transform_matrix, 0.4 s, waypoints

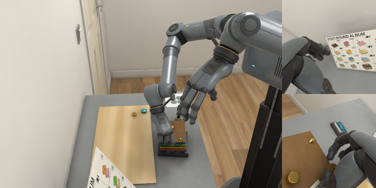R 457 -219 936, -1 0 -100, 34 94 -1, 12, tips 21 27 103, 26 67 110, 6 44 68, -13 41 61. L 599 60 1369, 0 0 -100, -100 0 0, 96, tips 17 13 122, 29 -106 123, 6 -107 125, -18 -107 121. Base. Camera 1103 477 1858, -49 -66 -58, -79 61 -3
right matrix: -0.941 0.338 -0.015 0.457 0.338 0.941 -0.001 -0.219 0.013 -0.006 -1.000 0.936; gripper: 0.012; thumb: 0.021 0.027 0.103; index: 0.026 0.067 0.110; middle: 0.006 0.044 0.068; ring: -0.013 0.041 0.061
left matrix: 0.000 -1.000 0.003 0.599 -1.000 0.000 0.000 0.060 0.000 -0.003 -1.000 1.369; gripper: 0.096; thumb: 0.017 0.013 0.122; index: 0.029 -0.106 0.123; middle: 0.006 -0.107 0.125; ring: -0.018 -0.107 0.121
base: 0.000 0.000 0.000

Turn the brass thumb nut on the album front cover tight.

right matrix: -0.846 0.533 -0.009 0.462 0.533 0.846 0.015 -0.220 0.016 0.008 -1.000 0.929; gripper: 0.000; thumb: 0.019 0.039 0.103; index: 0.025 0.052 0.102; middle: 0.006 0.044 0.067; ring: -0.013 0.042 0.060
left matrix: 0.000 -1.000 0.000 0.604 -1.000 0.000 0.000 0.060 0.000 0.000 -1.000 1.367
